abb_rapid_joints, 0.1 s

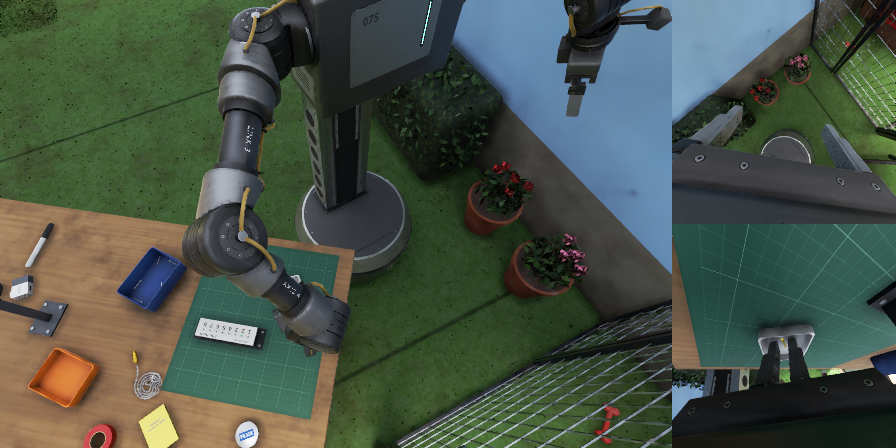R joints 84 38 -131 77 -75 28 125, 383 -423 19, -59 0 -81, -1 -100 0, 13. L joints 147 18 -126 135 -71 28 -137, 403 267 384, 14 39 -91, 59 -77 -24, 110. Torso joints 743. Base. Camera 651 -423 883, -41 21 -89, 50 87 -3
T_ROB_R: MoveAbsJ [84.3,37.9,-131.2,77.2,-74.5,27.9,124.7], vmax, fine, tool0;
T_ROB_R: g_MoveTo 13.1;
T_ROB_L: MoveAbsJ [147.1,17.8,-125.6,134.5,-71.0,27.6,-136.8], vmax, fine, tool0;
T_ROB_L: g_MoveTo 110.0;
Set_torso [743.1];
Set_base [0.0,0.0,0.0];

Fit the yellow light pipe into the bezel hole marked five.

T_ROB_R: MoveAbsJ [84.2,37.8,-131.2,77.0,-74.5,27.9,124.6], vmax, fine, tool0;
T_ROB_R: g_MoveTo 0.1;
T_ROB_L: MoveAbsJ [147.1,17.8,-125.6,134.4,-71.1,27.7,-136.9], vmax, fine, tool0;
